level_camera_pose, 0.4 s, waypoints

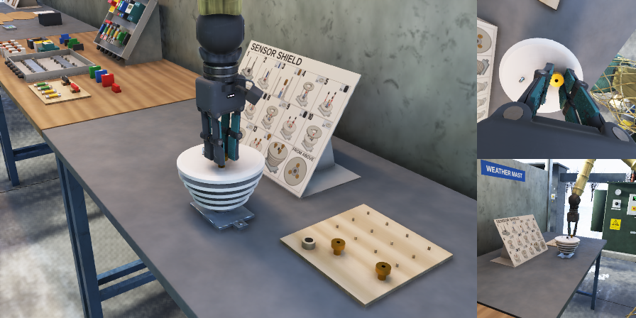R -33 392 854, -1 100 0, -76 0 -65, 22. Camera 555, 0 43 90, 100 0 0
R492598464499600500424500435022

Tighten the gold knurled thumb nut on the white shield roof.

R492598463500600500408500460012
